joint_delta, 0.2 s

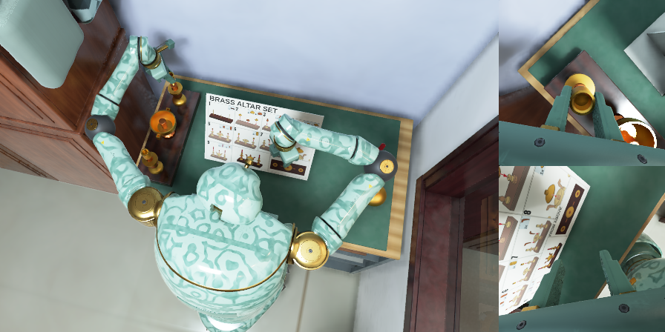R joints 117 32 -78 122 -115 125 98, 400 -101 266, 0 -1 -100, -76 -65 0, 47. L joints 105 55 -75 72 -120 109 -72, 628 384 224, 18 -24 -95, -81 -59 0, 28. Torso joints 202. Base. Camera -72 -143 1444, 33 11 -94, 26 -96 -2

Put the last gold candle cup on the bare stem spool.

L497502501504501497503472 B500500500
